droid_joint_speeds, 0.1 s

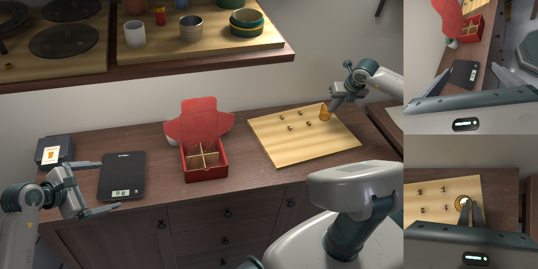R joints 103 80 -95 104 -98 81 49, 581 -564 79, 32 -7 -94, -40 -91 -7, 8. L joints 42 77 -18 109 -63 75 -66, 544 382 180, 34 -67 -66, -92 -10 -38, 128. Torso joints 550. Base. Camera -77 363 961, 63 -30 -72, -44 -90 -1

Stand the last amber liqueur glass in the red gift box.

[0.22, -0.13, 0.22, 0.00, 0.14, 0.42, 0.09, 0.94, 0.00, 0.00, 0.00, 0.00, 0.00, 0.00, 0.00, 0.00, 0.000, 0.000, 0.000, 0.00]
